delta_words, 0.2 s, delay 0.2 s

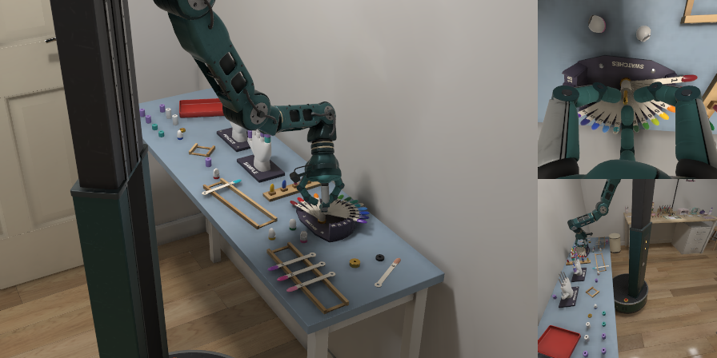R 133 1036 1627, 0 100 0, -8 0 100, 21, tips 0 -18 136, 16 9 137, -16 9 137. Base. Camera 1870, 0 50 86, 100 1 0

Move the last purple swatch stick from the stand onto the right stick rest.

R right 1 down 17 near 1 tipaway 0 close 1t500500500i499500500m500500500 B500500500
